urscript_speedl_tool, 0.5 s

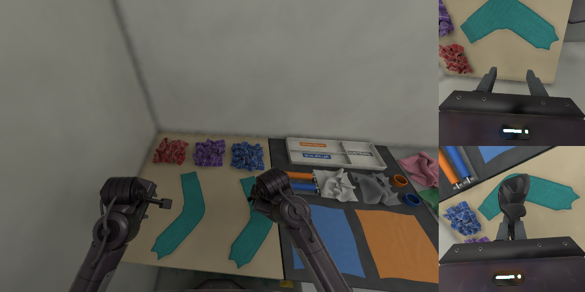R 148 608 274, 8 97 21, -36 23 -91, 8. L -228 576 247, -6 96 27, -27 24 -93, 58. Base. Head 0 49. Camera 1601, 0 75 66, 100 0 0

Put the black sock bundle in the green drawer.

speedl(in_tool([0.118, 0.066, 0.017, 0.18, 0.09, 0.62]), a=5) # right
rq_move(240) # right
speedl(in_tool([0.002, 0.000, -0.001, 0.00, 0.00, 0.00]), a=5) # left
rq_move(120) # left
set_base([0.000, 0.000, 0.000])
set_head([0.00, 0.00])
